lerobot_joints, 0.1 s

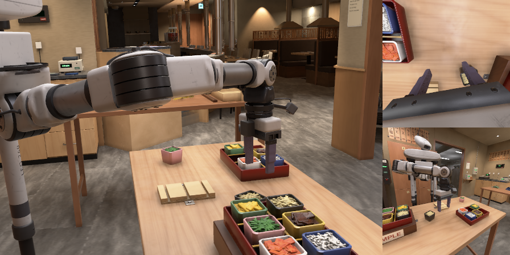R joints 38 104 -94 94 -77 86 28, 774 84 93, 1 -1 -100, 46 -89 1, 75. Torso joints 624. Base. Camera 631 -796 405, -3 97 -24, 100 2 -3
{"j1.pos": 38.0, "j2.pos": 103.7, "j3.pos": -93.7, "j4.pos": 93.9, "j5.pos": -77.2, "j6.pos": 85.7, "j7.pos": 27.7, "grip.pos": 68, "t1.pos": 623.7, "forward.pos": 0.0, "left.pos": 0.0, "turn_left.pos": 0.0}

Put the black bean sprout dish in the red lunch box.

{"j1.pos": 46.5, "j2.pos": 103.5, "j3.pos": -92.6, "j4.pos": 99.8, "j5.pos": -77.2, "j6.pos": 85.2, "j7.pos": 20.7, "grip.pos": 68, "t1.pos": 623.6, "forward.pos": 0.0, "left.pos": -0.1, "turn_left.pos": 0.0}
